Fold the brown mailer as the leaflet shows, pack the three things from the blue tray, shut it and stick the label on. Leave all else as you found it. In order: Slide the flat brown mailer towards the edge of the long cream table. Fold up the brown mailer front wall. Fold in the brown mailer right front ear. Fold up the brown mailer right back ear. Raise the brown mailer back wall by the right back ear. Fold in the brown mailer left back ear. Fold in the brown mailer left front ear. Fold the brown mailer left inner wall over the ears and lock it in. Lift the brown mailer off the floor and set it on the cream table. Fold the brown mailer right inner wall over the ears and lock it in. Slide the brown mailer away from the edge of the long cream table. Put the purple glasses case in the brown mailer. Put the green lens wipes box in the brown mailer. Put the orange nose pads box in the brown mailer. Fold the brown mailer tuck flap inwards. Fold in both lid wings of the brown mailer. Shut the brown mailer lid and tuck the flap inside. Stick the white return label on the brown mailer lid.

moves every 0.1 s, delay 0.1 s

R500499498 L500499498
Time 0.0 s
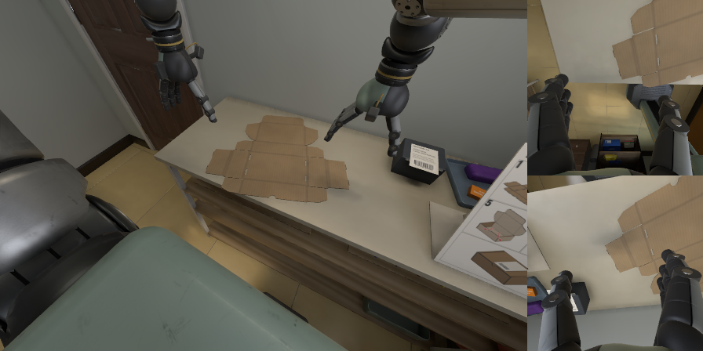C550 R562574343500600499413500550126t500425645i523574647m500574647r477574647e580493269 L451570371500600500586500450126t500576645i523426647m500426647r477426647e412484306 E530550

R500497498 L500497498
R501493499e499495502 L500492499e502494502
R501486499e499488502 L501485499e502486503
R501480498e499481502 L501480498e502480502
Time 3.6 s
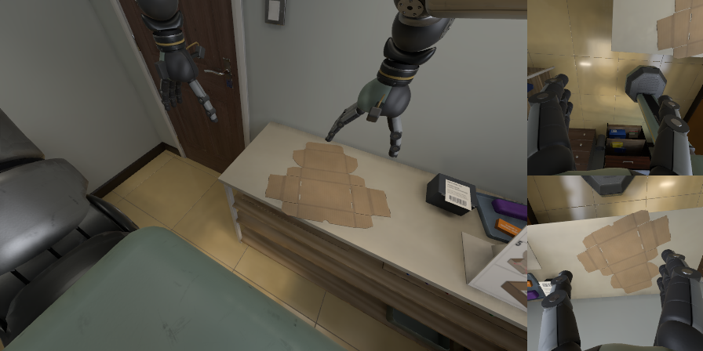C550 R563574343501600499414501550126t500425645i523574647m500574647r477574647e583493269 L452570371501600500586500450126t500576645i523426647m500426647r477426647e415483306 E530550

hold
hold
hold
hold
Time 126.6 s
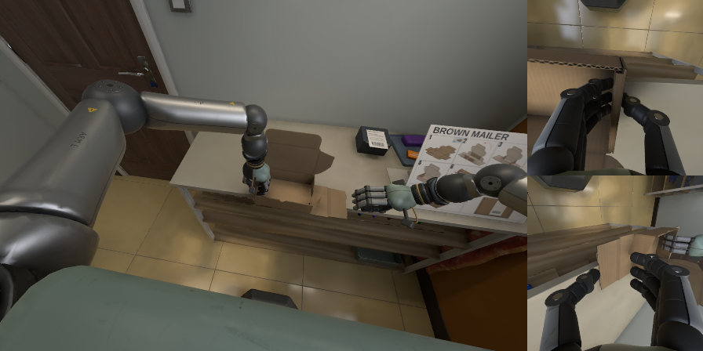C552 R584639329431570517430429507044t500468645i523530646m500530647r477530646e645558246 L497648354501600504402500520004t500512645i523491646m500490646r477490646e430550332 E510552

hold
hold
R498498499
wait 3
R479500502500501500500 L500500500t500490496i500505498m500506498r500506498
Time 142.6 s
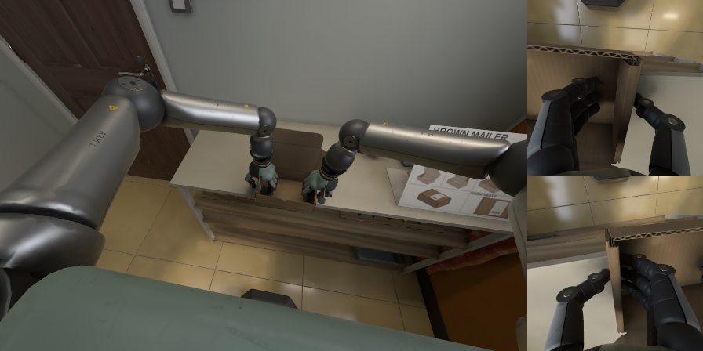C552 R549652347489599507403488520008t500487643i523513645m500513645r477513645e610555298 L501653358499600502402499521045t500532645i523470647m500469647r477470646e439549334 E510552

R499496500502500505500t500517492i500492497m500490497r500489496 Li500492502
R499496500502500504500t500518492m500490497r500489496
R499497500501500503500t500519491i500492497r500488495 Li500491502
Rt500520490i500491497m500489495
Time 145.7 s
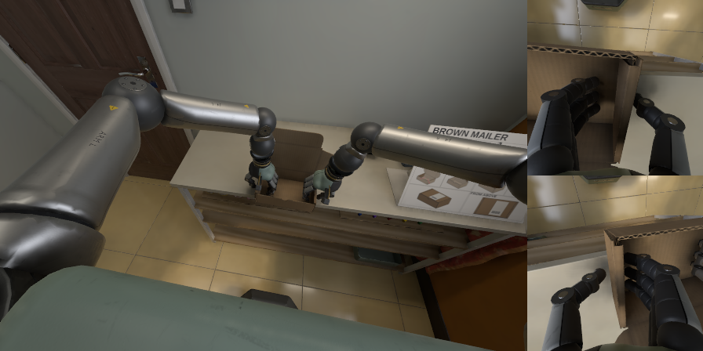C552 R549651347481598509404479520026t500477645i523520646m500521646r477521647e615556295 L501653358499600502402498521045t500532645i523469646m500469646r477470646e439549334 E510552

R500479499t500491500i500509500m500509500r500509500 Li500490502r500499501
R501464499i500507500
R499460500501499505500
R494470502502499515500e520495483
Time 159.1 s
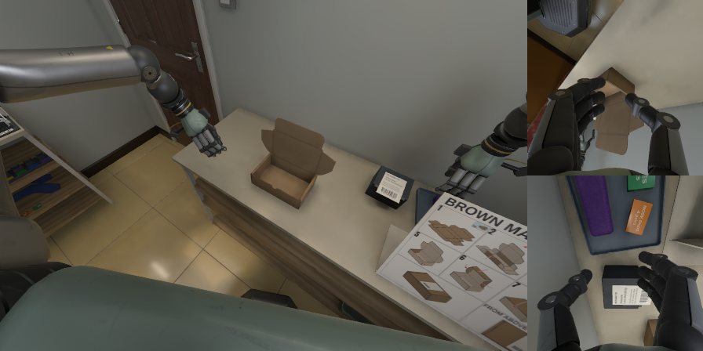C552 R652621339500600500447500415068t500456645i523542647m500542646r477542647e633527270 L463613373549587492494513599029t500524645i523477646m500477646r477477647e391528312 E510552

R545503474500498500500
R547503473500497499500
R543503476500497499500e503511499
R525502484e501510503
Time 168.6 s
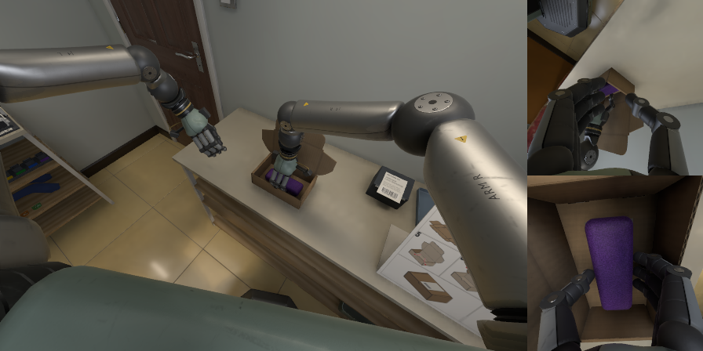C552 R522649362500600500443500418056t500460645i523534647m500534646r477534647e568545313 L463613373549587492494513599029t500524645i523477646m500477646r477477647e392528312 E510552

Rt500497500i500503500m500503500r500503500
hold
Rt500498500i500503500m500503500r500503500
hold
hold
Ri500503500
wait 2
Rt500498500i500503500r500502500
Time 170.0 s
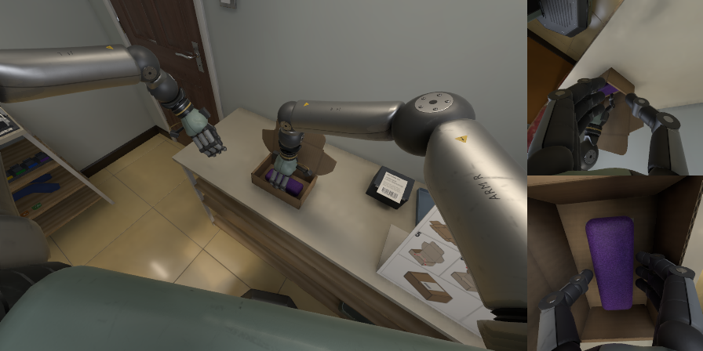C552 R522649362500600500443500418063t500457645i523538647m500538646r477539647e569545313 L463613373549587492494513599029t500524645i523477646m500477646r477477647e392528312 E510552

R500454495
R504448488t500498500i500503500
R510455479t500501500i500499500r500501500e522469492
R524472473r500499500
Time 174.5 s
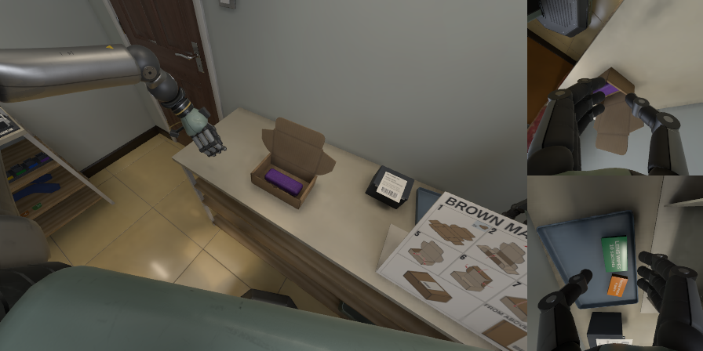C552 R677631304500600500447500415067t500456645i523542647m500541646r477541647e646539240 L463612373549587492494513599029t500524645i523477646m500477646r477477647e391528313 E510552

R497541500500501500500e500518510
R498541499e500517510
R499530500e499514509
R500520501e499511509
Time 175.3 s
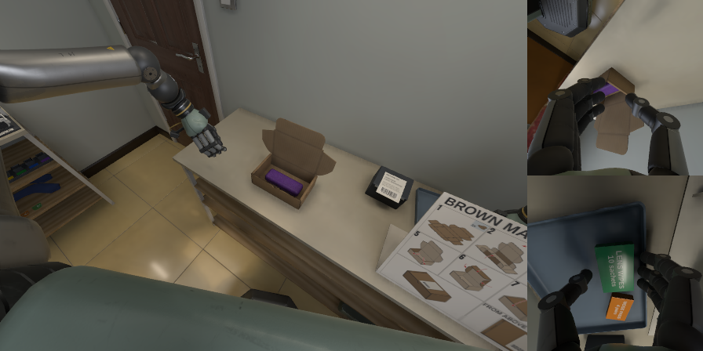C552 R677650306500600498446499416067t500456645i523545645m500541646r477541647e646547248 L463613373549587492494513599029t500524645i523477646m500477646r477477647e392528314 E510552

Ri500493503
Ri500490503
Ri500488503
R500508500i500487503
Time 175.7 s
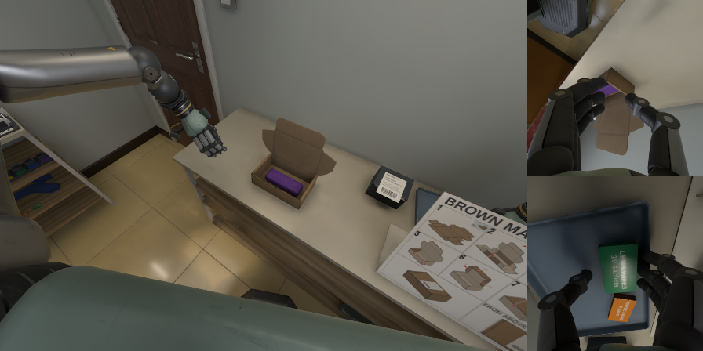C552 R678650307500600496446497416067t500456645i523549645m500541646r477541647e645547251 L463613373549587492494513599029t500524645i523477646m500477646r477477647e392528313 E510552

R500503499i500486503
R500497499i500485503
R502499502i500485502
R504501504i500496500
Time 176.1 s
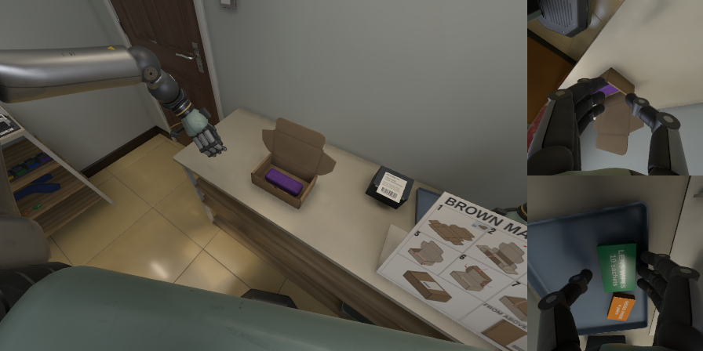C552 R677649306500600497447498415067t500456645i523541647m500541646r477541647e645547249 L463613373549587491494513599029t500524645i523477646m500477646r477477647e392528313 E510552

R504499506i500503499
R503499507i500506499
R500500502i500505499
R497501496
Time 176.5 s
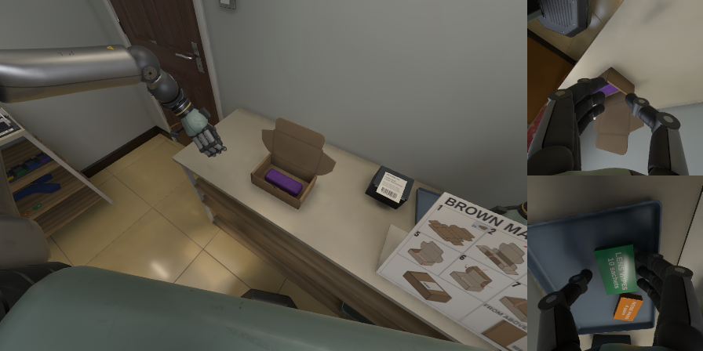C552 R679650309500600500446500416067t500456645i523538647m500541646r477541647e644548250 L463613373549587492494513599029t500524645i523477646m500477646r477477647e391528313 E510552

R497503495i500502500
R498505496
Ri500501500
hold
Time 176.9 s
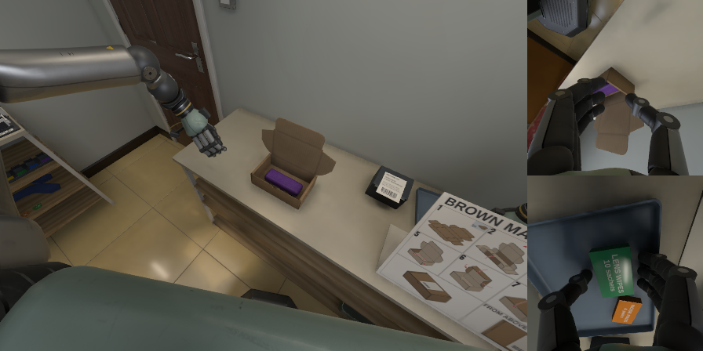C552 R678652308500600500446500416067t500456645i523541647m500541646r477541647e645548249 L463613373549587492494513599029t500524645i523477646m500477646r477477647e391528313 E510552

R499499500
hold
Rt500502500i500498500m500498500r500498500
Rt500505500i500495500m500495500r500495500
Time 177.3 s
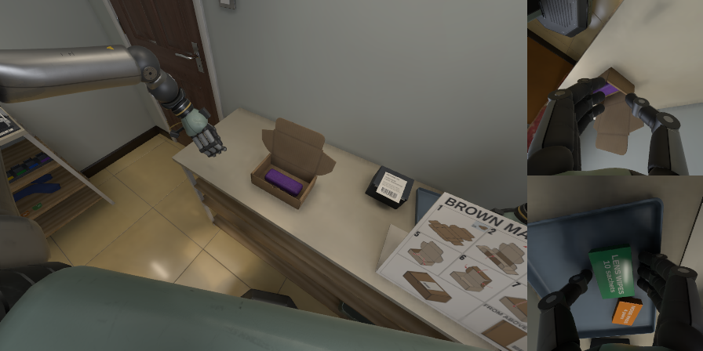C552 R678652308500600500446500416067t500456645i523542647m500541646r477541647e645548249 L463613373549587492494513599029t500524645i523477646m500477646r477477647e391528313 E510552

Rr500495500
Rt500505500i500495500m500495500r500495500
Rt500505500i500495500m500495500r500495500
Rt500505500i500495500m500495500r500495500
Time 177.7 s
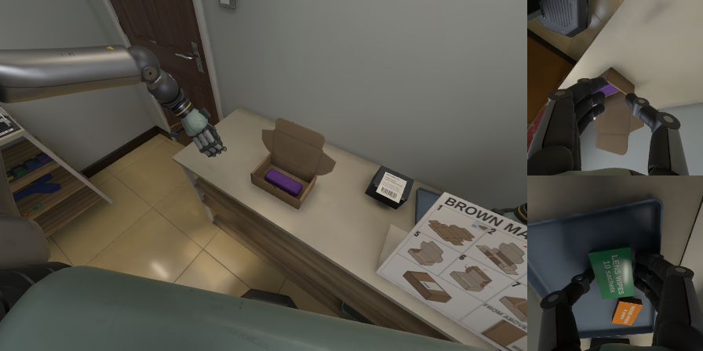C552 R678652308500600500446500416057t500461645i523536647m500536646r477536647e645548249 L463613373549587492494513599029t500524645i523477646m500477646r477477647e391528313 E510552

Rt500505500i500495500m500495500r500495500
Rt500499500i500495500m500495500r500500499
Rt500499500i500495500m500501500r500501500
Ri500498500m500501500
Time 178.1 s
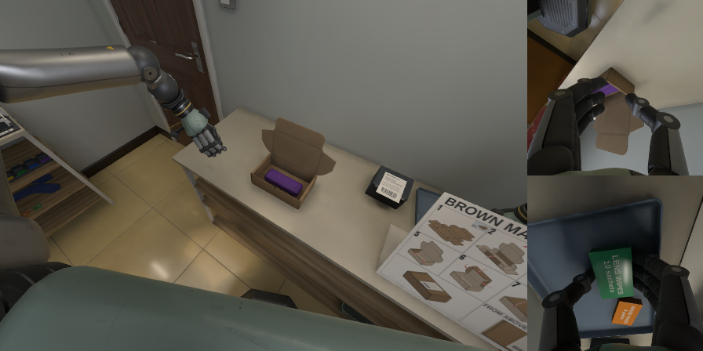C552 R678652308500600500446500416052t500462645i523531647m500532647r477534646e645548249 L463613373549587492494513599029t500524645i523477646m500477646r477477647e391528313 E510552

Rt500505499m500499500r500498500
Rt500509498i500498499m500496499r500495499
Rt500511498i500496499m500495499r500494499
hold
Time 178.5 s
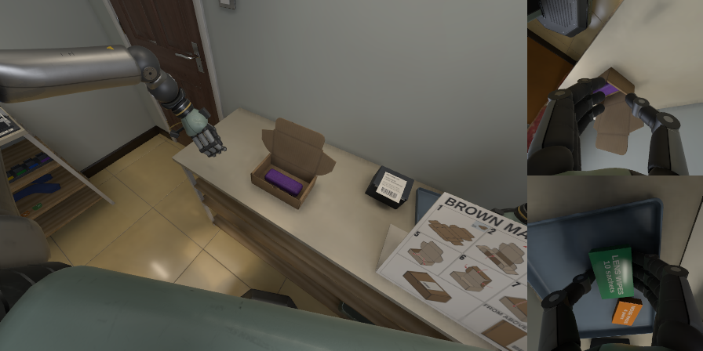C552 R678652308500600500446500416051t500463645i523531647m500532646r477534646e645548249 L463613373549587492494513599029t500524645i523477646m500477646r477477647e391528313 E510552

Ri500495499
Rm500495500
hold
R499496499
R498480499
R497462500
R495454501
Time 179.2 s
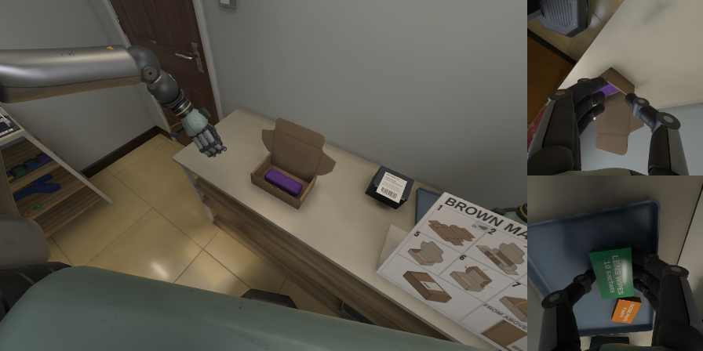C552 R678649308500600500446500416050t500464645i523530647m500532647r477533646e645547248 L463613373549587491494513599029t500524645i523477646m500477646r477477647e391528313 E510552

R492455503
R482460510
R471467516
R461480521500501500500
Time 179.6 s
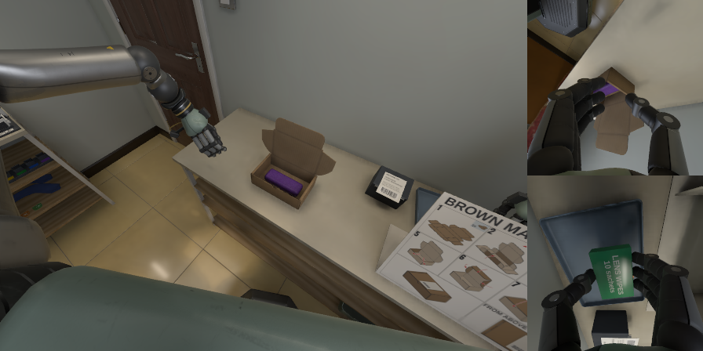C552 R674631310500600501446501416050t500464645i523530647m500532647r477533646e645542245 L463613373549587492494513599029t500524645i523477646m500477646r477477647e391528313 E510552

R455489526e494487519
R454495526e492486525
R453496527500501500500e491489526
R454498525
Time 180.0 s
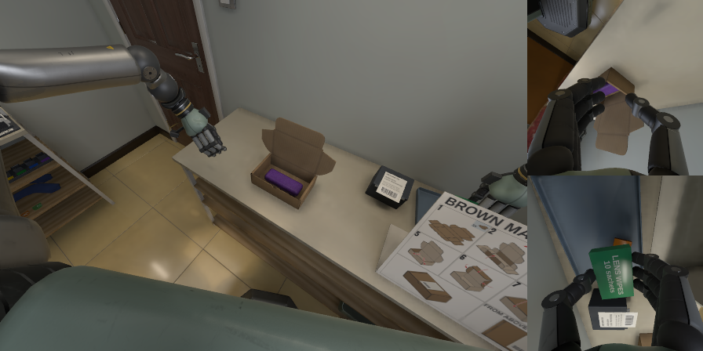C552 R656625321501600500446501416050t500464645i523530647m500532647r477533646e644537250 L463613373549587491494513599029t500524645i523477646m500477646r477477647e391528313 E510552

R453498526500501501500e488491529
R452498527e485488532
R453498526
R453497525
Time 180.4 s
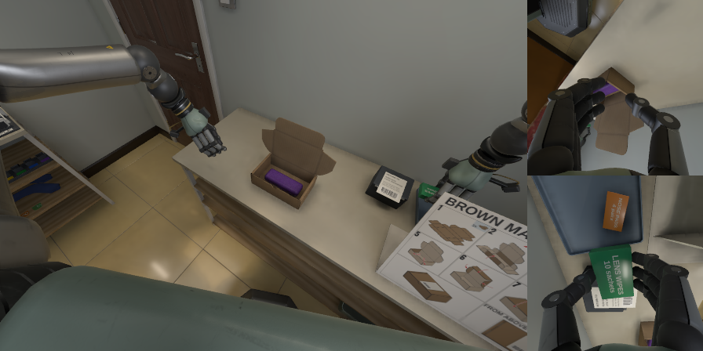C552 R636624332500600500444500417050t500464645i523530647m500532647r477533646e639533261 L463613373549587492494513599029t500524645i523477646m500477646r477477647e391528313 E510552

R453498523500501500500
R450498518
R448499510e484496523
R448499500e485488517
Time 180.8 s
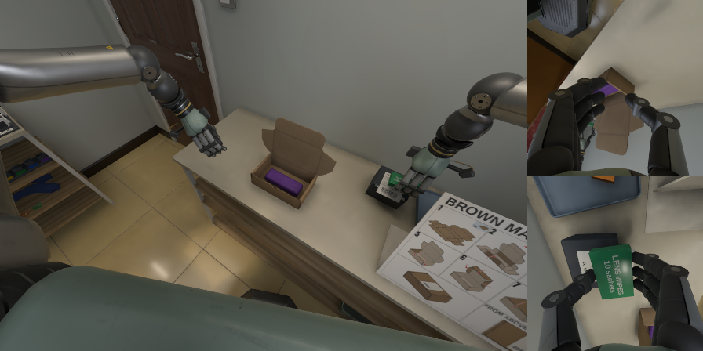C552 R616624342501600500444500417050t500464645i523530647m500532647r477533646e632531274 L463613373549587491494513599029t500524645i523477646m500477646r477477647e391528312 E510552

R448499492e488488512
R450500484
R450500481
R449501481500500501500
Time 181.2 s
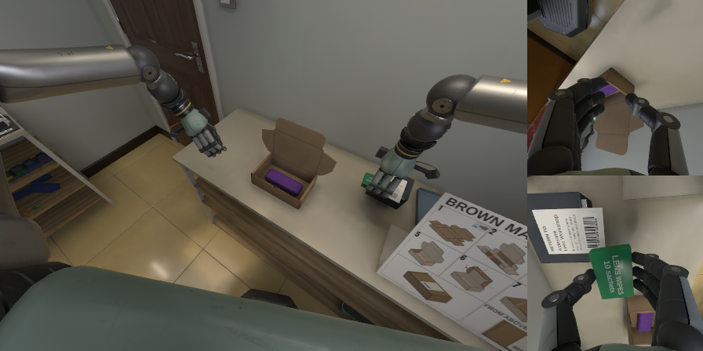C552 R594624340501600500443500418050t500464645i523530647m500532647r477533646e627528279 L463613373549587492494513599029t500524645i523477646m500477646r477477647e392528312 E510552

R449501482
R449501489e480497521
R447501497e467488528
R449502508e461490531
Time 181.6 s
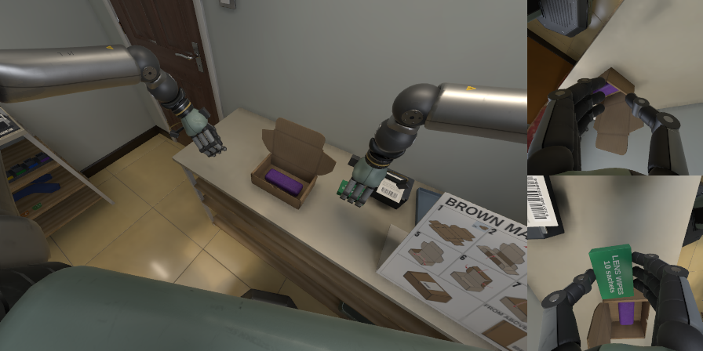C552 R571625334500600500443500418050t500464645i523530647m500532647r477533646e621527286 L463613373549587492494513599029t500524645i523477646m500477646r477477647e391528313 E510552

R452503517e459498531
R453503524
R456502528
R458503529
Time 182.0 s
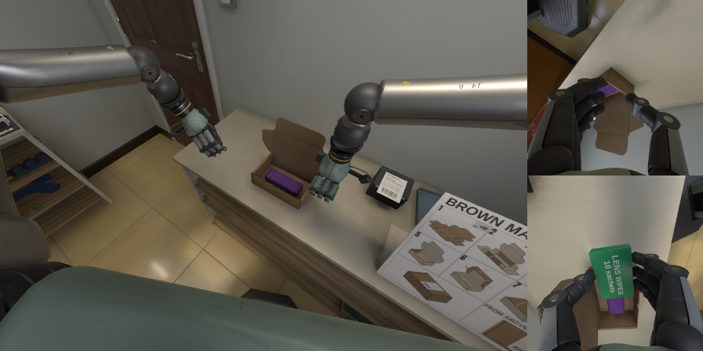C552 R550626340501600500443500418050t500464645i523530647m500532647r477533646e604525299 L463613373549587492494513599029t500524645i523477646m500477646r477477647e392528312 E510552

R458503529
R458502529
R457502529
R457503529
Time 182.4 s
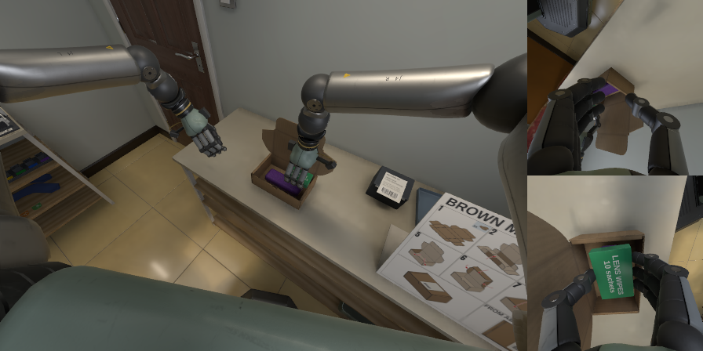C552 R531628353500600499443500418050t500464645i523530647m500532647r477533646e583529308 L463613373549587492494513599029t500524645i523477646m500477646r477477647e392528312 E510552

R461503526e444508508
R475501516e463504503
Re487503501
hold
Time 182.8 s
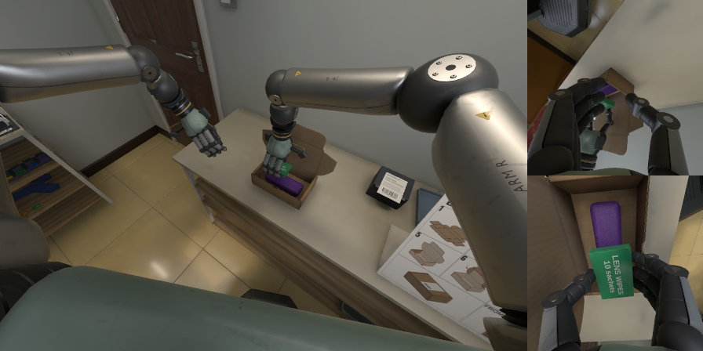C552 R515629364501600499443500418050t500464645i523530647m500532647r477533646e563531312 L464613373549587492494513599029t500524645i523477646m500477646r477477647e392528312 E510552

hold
hold
R500499499
Rm500495498
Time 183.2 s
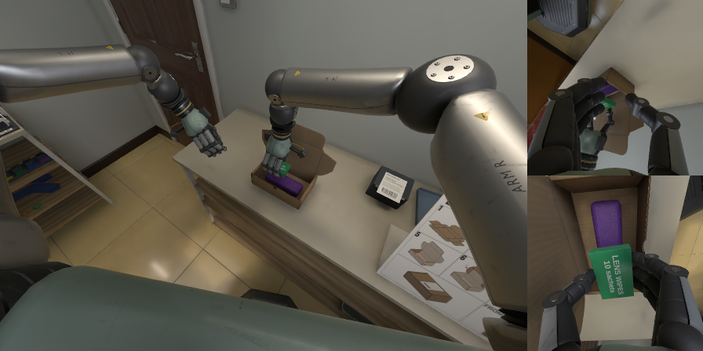C552 R515629364500600500443500418050t500464645i523530647m500532647r477533646e562532312 L463613373549587492494513599029t500524645i523477646m500477646r477477647e392528312 E510552

R502499499
hold
hold
hold
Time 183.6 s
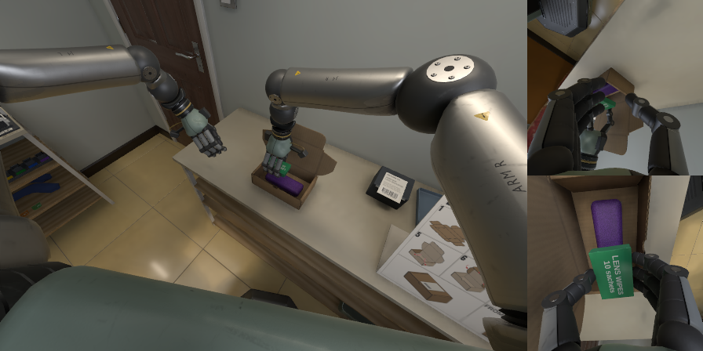C552 R515629365500600500443500418050t500464645i523530647m500532646r477533646e563532312 L463613373549587492494513599029t500524645i523477646m500477646r477477647e392528312 E510552

hold
R503513502
R506527505
R505527503
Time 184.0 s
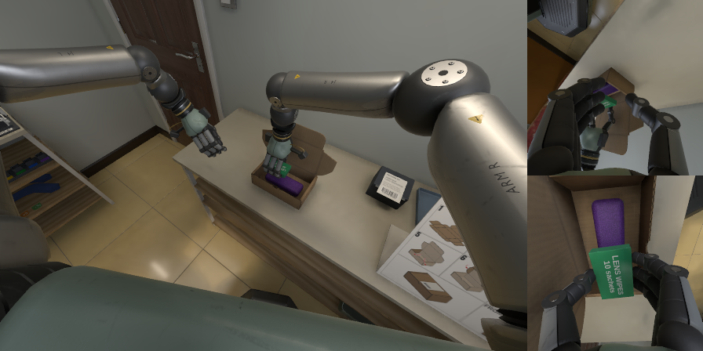C552 R516633365500600500443500418050t500464645i523530647m500532646r477533646e563533312 L463613373549587492494513599029t500524645i523477646m500477646r477477647e392528312 E510552

R503520501
R501516499
R501514498
R501508498
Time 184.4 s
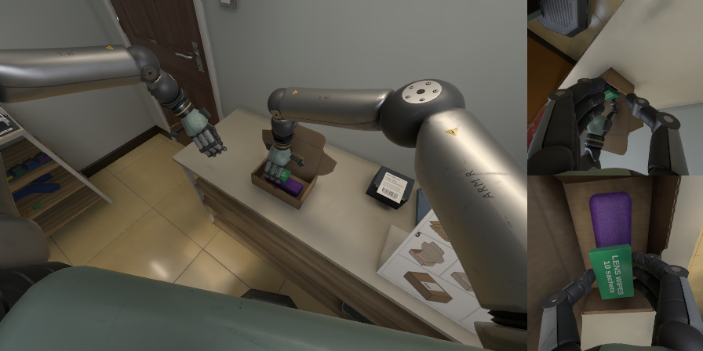C552 R517643366500600500443500417050t500464645i523530647m500532646r477533646e561540313 L463613373549587492494513599029t500524645i523477646m500477646r477477647e392528312 E510552

R501502499
hold
hold
hold
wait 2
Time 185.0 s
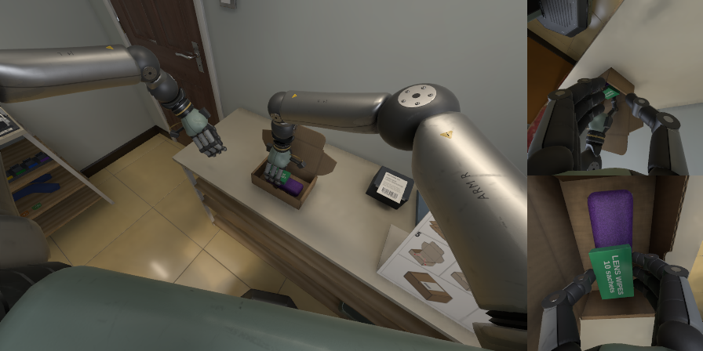C552 R517644366500600500443500418050t500464645i523530647m500532646r477533646e561542313 L463613373549587492494513599029t500524645i523477646m500477646r477477647e392528312 E510552

R502498498
hold
R501499498
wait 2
Rt500504500i500498500m500497500r500498500
Rt500499500i500499500m500499500r500499500
Ri500501500m500501500r500501500
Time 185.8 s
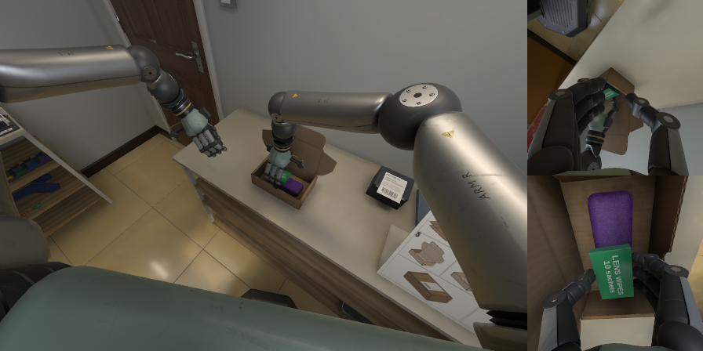C552 R517644366500600500443500418051t500463645i523531647m500532646r477533646e561541313 L463613373549587492494513599029t500524645i523477646m500477646r477477647e392528312 E510552

hold
Rt500500499i500502500m500502500r500502500
Rt500499500
Rt500496500i500504500m500504500r500504500
Rt500495500
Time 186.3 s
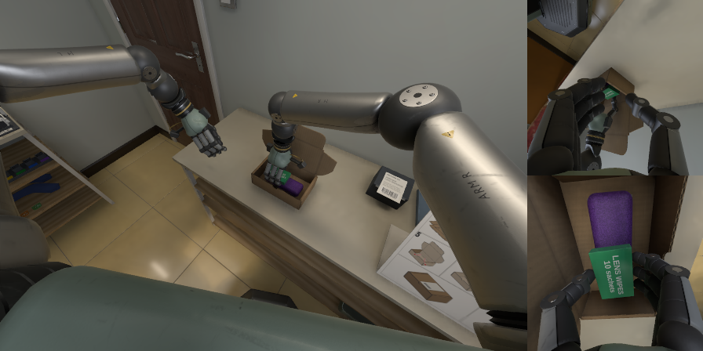C552 R517644366500600500443500418054t500462644i523532647m500534646r477535646e561541313 L463613373549587492494513599029t500524645i523477646m500477646r477477647e392528312 E510552

Rt500497500
Rt500498500
hold
hold
R500477495t500503500i500501500r500498500
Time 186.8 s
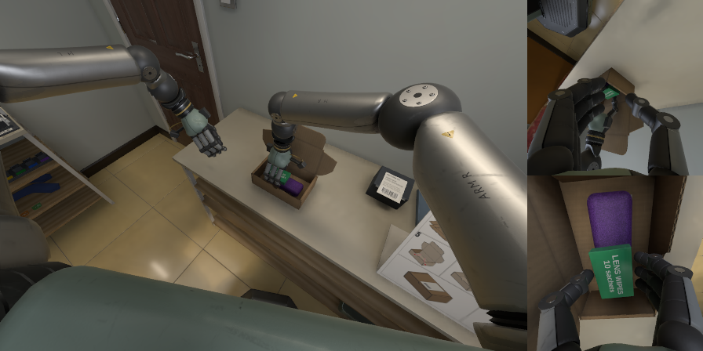C552 R517644366500600500443500418061t500458645i523535647m500537646r477538646e561541313 L463613373549587492494513599029t500524645i523477646m500477646r477477647e392528312 E510552

R502457489t500504500i500499500m500499500
R512456479t500507500i500497500m500497500r500497500
R524470470t500509499i500496499m500495500r500495500
R535483469t500501500i500502500m500501500r500500501e544484490
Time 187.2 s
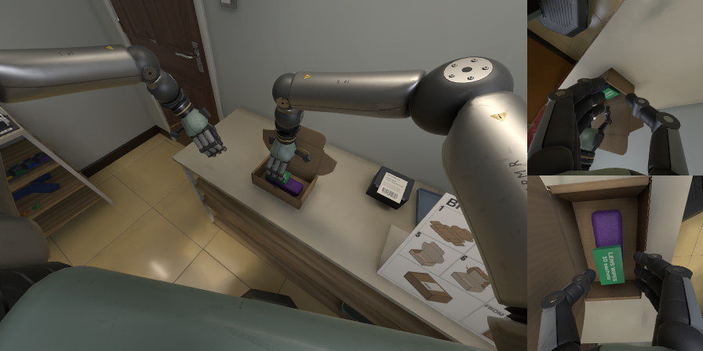C552 R520629360500600501443501418055t500463645i523534647m500535646r477536646e569532312 L464613373549587492494513599029t500524645i523477646m500477646r477477647e392528312 E510552

R543493469t500498500r500501500e548489487
R545498470e548493484
R545498470
R545497469
